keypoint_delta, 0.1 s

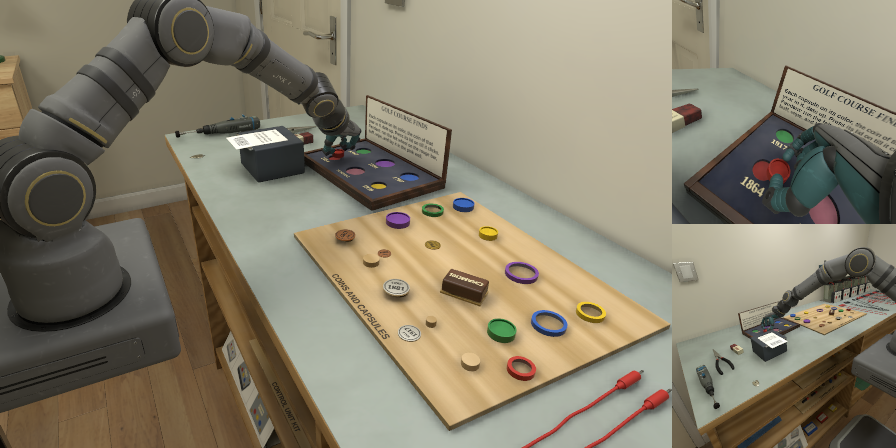R 4 419 1043, -23 91 35, 84 0 55, 13, tips 15 21 91, 14 56 92, 5 38 54. Base. Camera 456, 0 50 87, 100 0 0

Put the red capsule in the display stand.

R498502504511499507489499493t500502498i501496498m500499501 B500500500
